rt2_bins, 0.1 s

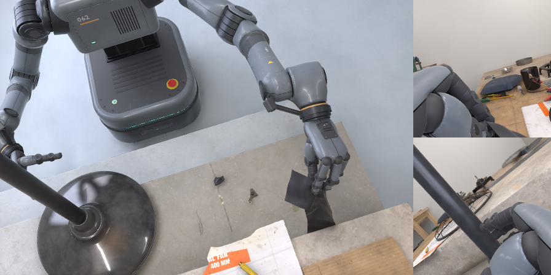R 542 -269 221, 35 92 -18, 94 -34 9, 96, tips 17 -13 122, 29 106 124, 6 107 125, -18 107 121. L 859 364 430, 57 -29 -77, -82 -24 -52, 0, tips 17 -40 124, 24 -51 125, 6 -47 124, -14 -43 56. Camera 1102 163 1302, -44 1 -90, 27 95 -12

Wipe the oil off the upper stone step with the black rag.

0 128 128 128 128 128 128 0 128 128 128 128 128 128 128 128 128 128 128 128 128 128 128 128 128 128 255 128 130 129 128 126 128 128 127 129 128 128 128
